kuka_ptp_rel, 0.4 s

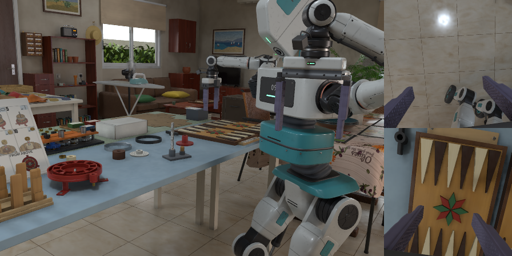R joints 67 136 -71 92 106 -92 19, 68 -684 158, 0 0 -100, -87 -49 1, 90. L joints 145 74 -115 101 -69 115 -117, 360 420 271, 0 0 -100, 56 -83 0, 128. Torso joints 290. Base. Camera 924 1043 427, -39 -90 -20, -92 39 3

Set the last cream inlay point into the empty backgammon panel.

R: PTP_REL {A1 0.01, A2 0.28, A3 0.14, A4 0.67, A5 0.10, A6 -0.02, A7 0.43}
L: PTP_REL {A1 0.02, A2 0.05, A3 0.00, A4 0.01, A5 -0.01, A6 0.02, A7 -0.02}
